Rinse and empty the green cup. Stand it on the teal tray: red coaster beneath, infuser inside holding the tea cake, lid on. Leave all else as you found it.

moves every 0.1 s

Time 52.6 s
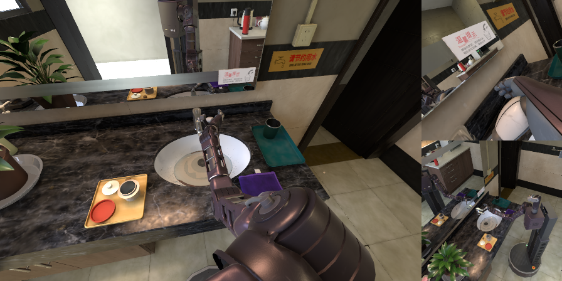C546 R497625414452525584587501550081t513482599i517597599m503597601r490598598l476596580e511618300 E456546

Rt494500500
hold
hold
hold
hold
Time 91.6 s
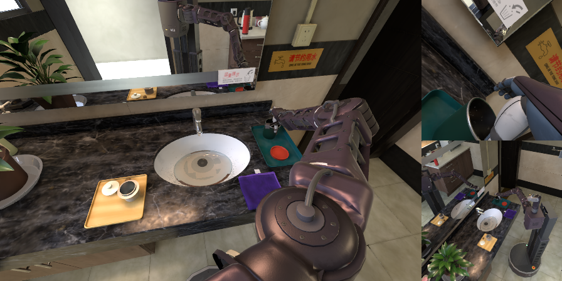C546 R577634410513593535498465594081t512483600i518596600m503596602r489596599l476594582e574558320 E456546

R498522501
R498515500
R498507499
R499501498
hold
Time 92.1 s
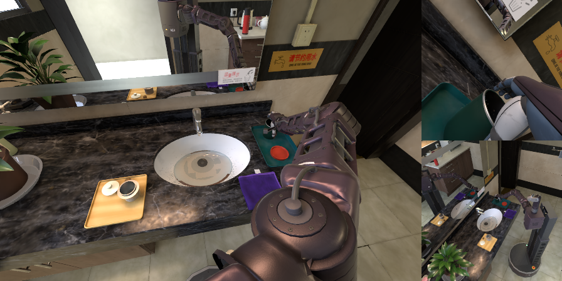C546 R577640410513593535498465594081t512483600i518596600m503596602r489596599l476594582e569563323 E456546

hold
hold
hold
R498498499
R498498498
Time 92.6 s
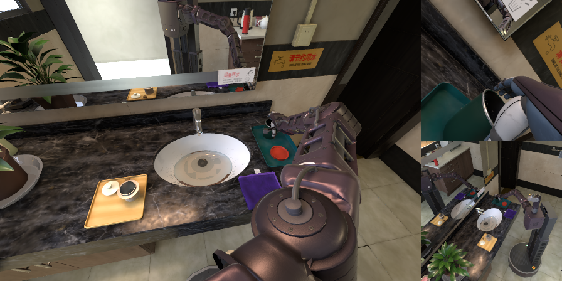C546 R577640411513593535498465594081t512483600i518596600m503596602r489596599l476594582e569563323 E456546

R498498498
hold
hold
hold
Rt500504502i500497502m500495503r500496503l500494504
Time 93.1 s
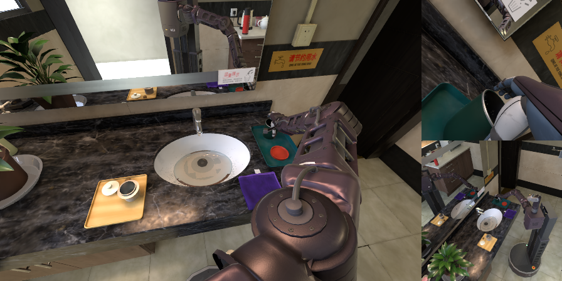C546 R577639410512593535498465594081t512483600i518595600m503596602r489596599l476593582e569563323 E456546

Rt500513505i500490505m500488504r500489504l500486508
Ri500490505m500487503r500488503l500488507
Rt500510503i500489503m500489501r500489501l501494503
Rt500506501i500491501m500489500r500488500l501497502
Rt500493498i500499500m500495500r500495500l501496502
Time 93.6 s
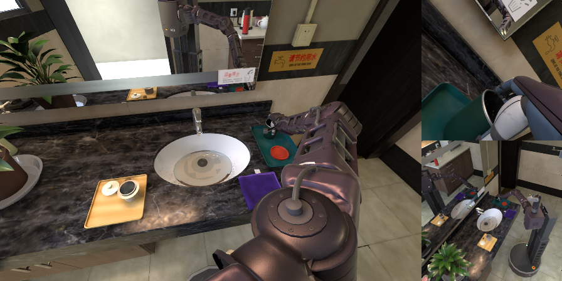C546 R577639410512593535498465594075t512494604i518582605m503580605r489578602l477579590e569563323 E456546

Rt501502500i500499501m501500500r500498500l500499500
Rt501514502i499494502m501500500
R498497499t501522503i499488502m500496500
R498489499t500519502i499487502m500494500
R499480497t500522503i500484500m500490499r500495500l499499500
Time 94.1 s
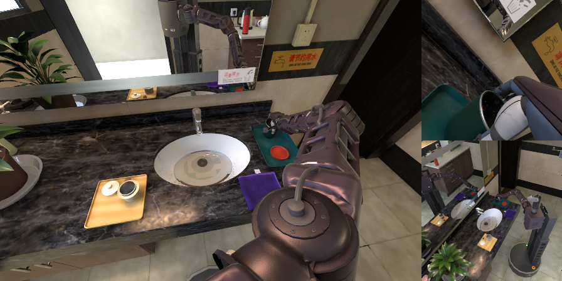C546 R577638410512593535498465594072t513496605i517581606m503579605r489578602l478576591e570562322 E456546

R501477483m500490499
R503480465t500522503i500488500r500497500
R506487450t500522502i499490500
R508493443
R508497445
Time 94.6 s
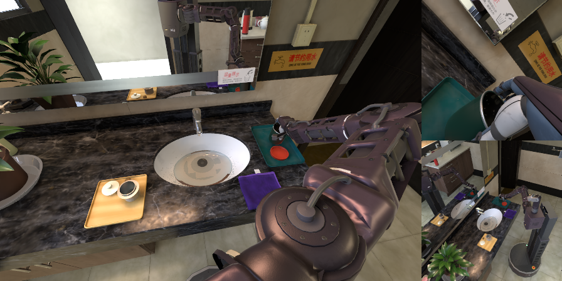C546 R579630390513593535498465594069t513497605i518579605m503580605r489577602l477572592e586552307 E456546

R506500453
R503506468
R501511483t499520502m501489500r501496500
R500509495
R499504499
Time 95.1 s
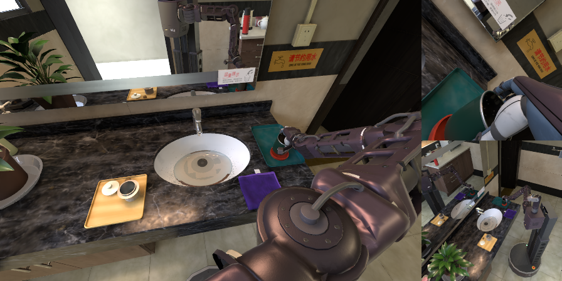C546 R581634378513593535498465594070t513497605i518578605m503579605r489577602l477573592e591551298 E456546

hold
hold
hold
Rt498520502
R500499500
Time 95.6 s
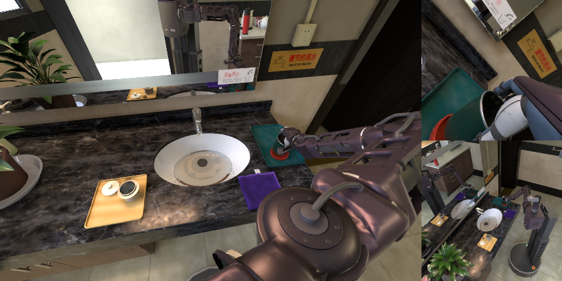C546 R581634378513593535498465594070t512497605i518578605m503579605r489577602l477573592e591551299 E456546

R500500500
hold
hold
hold
hold
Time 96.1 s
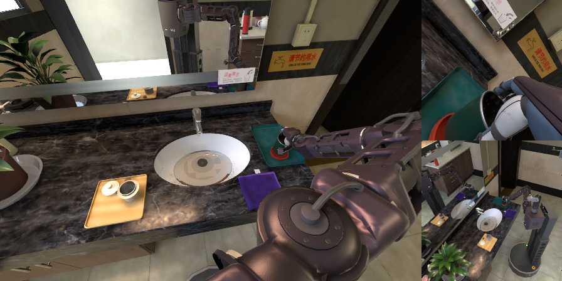C546 R582634378513593535498465594070t512497605i518578605m503579606r489577602l477573592e591551299 E456546

hold
R499499500
hold
hold
hold
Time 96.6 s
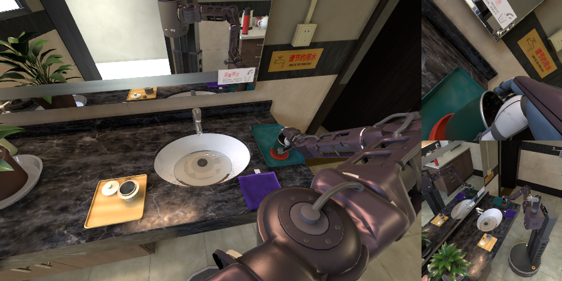C546 R582634378513593535498465594070t512497605i518578605m503579606r489577602l477574592e591551299 E456546

hold
hold
hold
hold
Rt499519502i499488501
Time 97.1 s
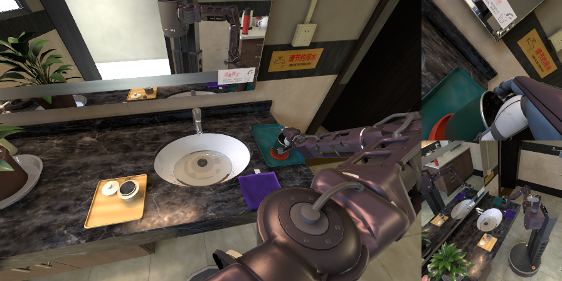C546 R582634378513593535498465594070t512497605i518578605m503579606r489577602l477574592e591551299 E456546

hold
hold
hold
hold
hold
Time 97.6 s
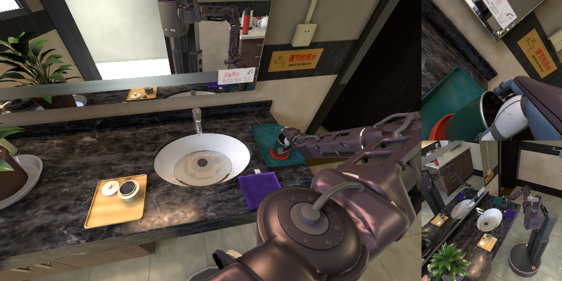C546 R582634378513593535498465594070t512496605i518578605m503579606r489577602l477574592e591551299 E456546

hold
hold
hold
hold
hold
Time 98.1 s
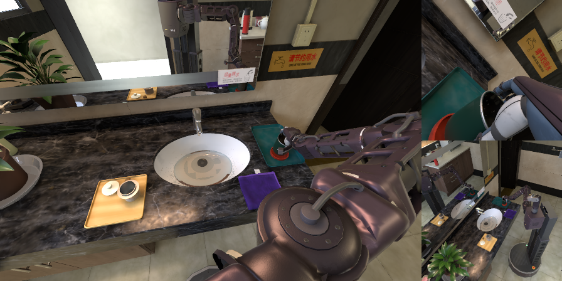C546 R582634378513593535498465594070t512496605i518578605m503579606r489577602l477574592e591551299 E456546

hold
hold
hold
Rt500518502
hold
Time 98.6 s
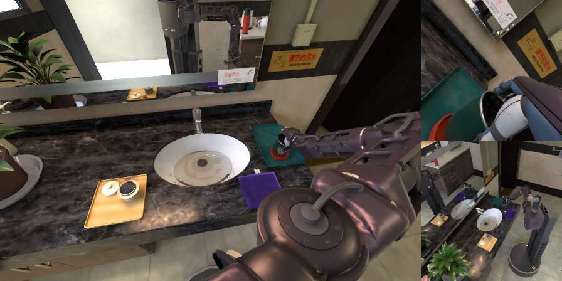C546 R582634378513593535498465594070t512496605i518578606m503579606r489577602l477574592e591551299 E456546

hold
hold
hold
hold
hold
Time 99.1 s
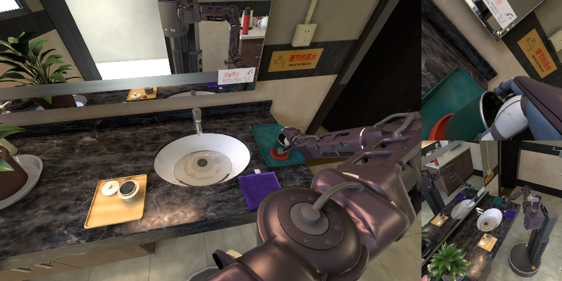C546 R582634378513593535498465594070t512496605i518578606m503579606r489576602l477574592e591551299 E456546

hold
hold
hold
hold
hold
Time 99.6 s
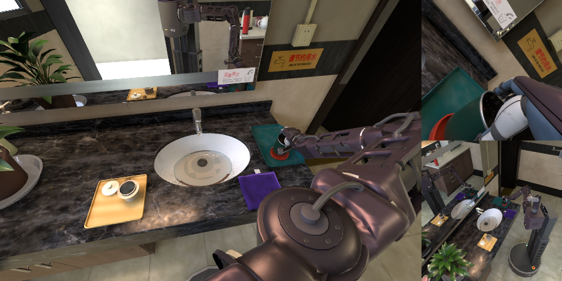C546 R582634378513593535498465594070t512496605i518578606m503579606r489576602l477574592e591551299 E456546

hold
hold
hold
hold
hold
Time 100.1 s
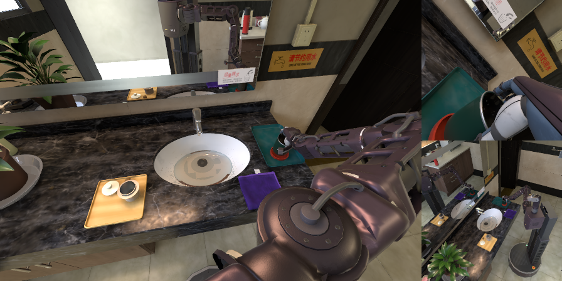C546 R582634378513593535498465594070t512496605i518578606m503579606r489576602l477574592e591551299 E456546

hold
hold
R499500501496500499500
R499501502492500499500
R499502502490500498500
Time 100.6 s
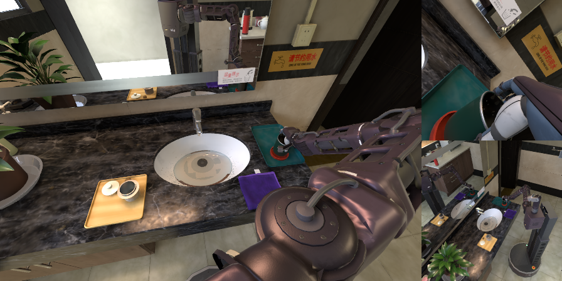C546 R582635379513595528498472596070t512496605i518577606m503579606r489576602l477574592e590550301 E456546

R498503502492500498500
R498505501495500499500
R498506500
R499504499
hold
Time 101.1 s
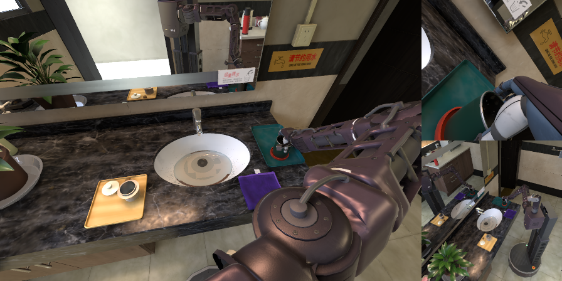C546 R582637379515596522497478597070t512496605i518578606m503579606r489576602l477574592e588549304 E456546

hold
hold
hold
hold
hold
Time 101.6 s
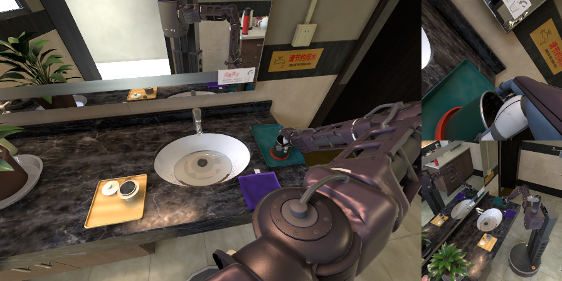C546 R582637379515596523497478597070t512496605i518578606m503579606r489576602l477574592e588549304 E456546

hold
hold
hold
hold
hold
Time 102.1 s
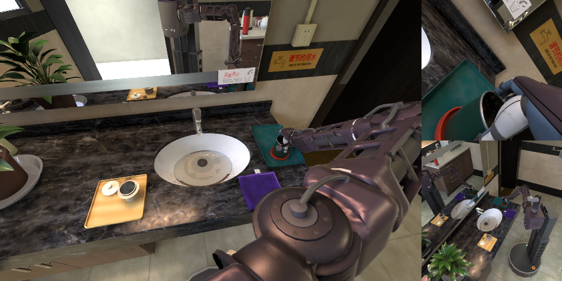C546 R582637379515596523497478597070t512496605i518578606m503579606r489576602l477574592e588549304 E456546

hold
hold
hold
hold
hold
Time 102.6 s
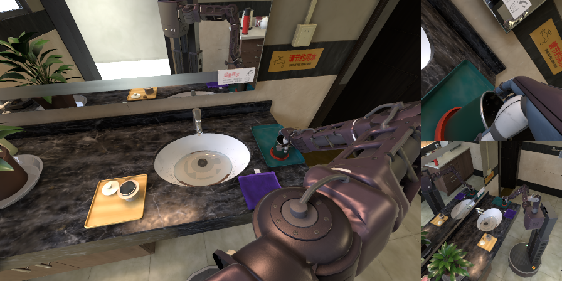C546 R582637379515596523497478597070t512496605i518578606m503579606r489576602l477574592e588549304 E456546

hold
hold
hold
hold
hold
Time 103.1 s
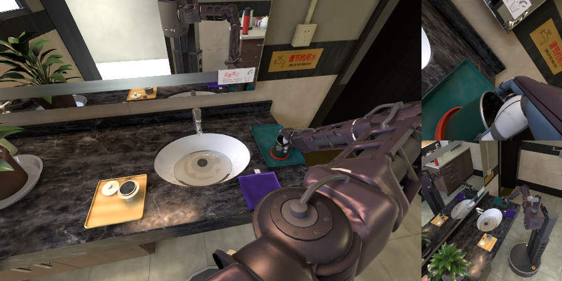C546 R582637379515596523497478597070t512496605i518578606m503579606r489576602l477574592e588549304 E456546

hold
hold
hold
hold
hold
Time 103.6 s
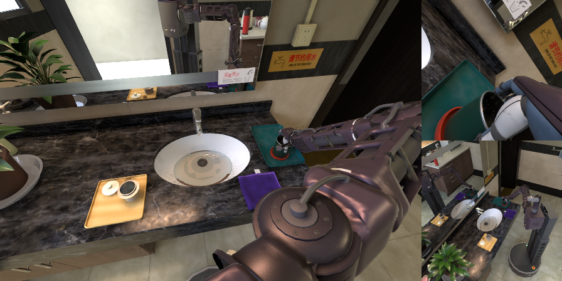C546 R582637379515596523497478597070t512496605i518578606m503579606r489576602l477574592e588549304 E456546

hold
hold
hold
hold
hold
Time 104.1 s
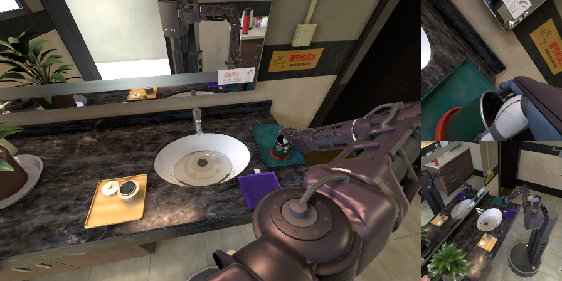C546 R582637379515596523497478597070t512496605i518578606m503579606r489576602l477574592e588549304 E456546

hold
hold
hold
hold
hold
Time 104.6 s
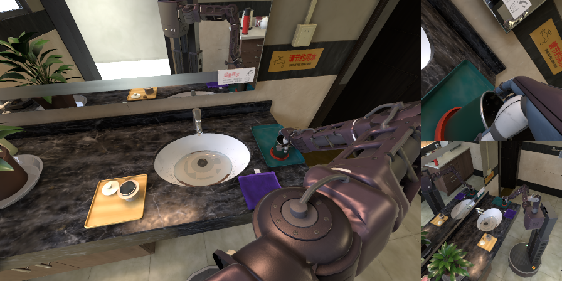C546 R582637379515596523497478597070t512496605i518578606m503579606r489576602l477574592e588549304 E456546

hold
hold
hold
hold
hold
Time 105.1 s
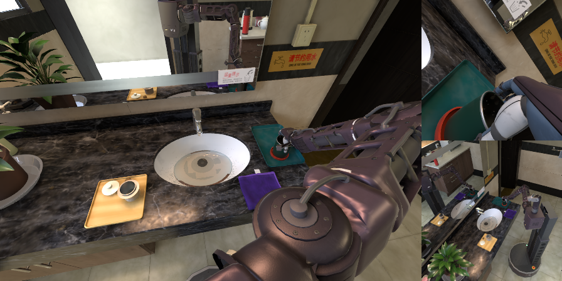C546 R582637379515596523497478597070t512496605i518578606m503579606r489576602l477574592e588549304 E456546

hold
hold
hold
hold
hold
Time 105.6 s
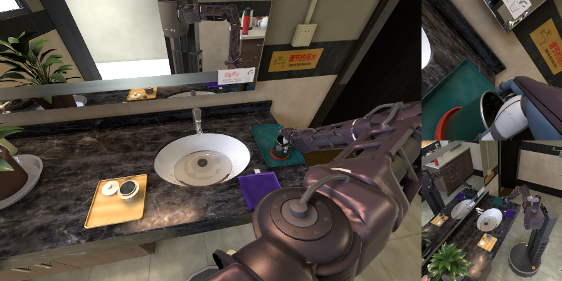C546 R582637379515596523497478597070t512496605i518578606m503579606r489576602l477574592e588549304 E456546

hold
hold
hold
hold
hold
